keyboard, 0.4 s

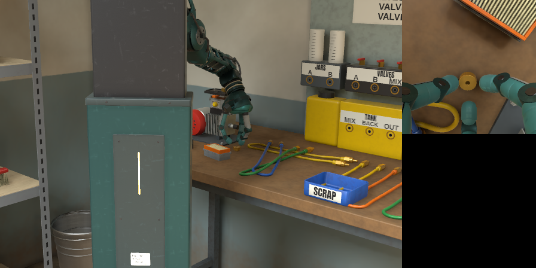R 121 467 1806, 0 100 0, -59 0 81, 28, tips 0 -22 153, 20 11 153, -19 11 152. Base. Camera 505, 0 24 97, 100 -1 0

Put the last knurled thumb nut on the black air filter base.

> d1 f15 s2
